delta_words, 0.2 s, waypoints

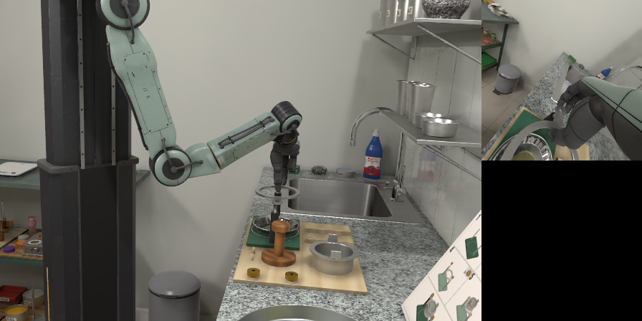R 140 405 1523, 2 100 5, 16 -5 99, 50, tips 19 24 148, 31 96 150, 8 90 150, -14 51 67. Base. Camera 1466, 1 22 98, 100 -5 0

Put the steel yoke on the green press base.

R right 1 near 1 tipnear 1 cw 1 tipright 1 close 15t503528493i497487498m500486497r500501500
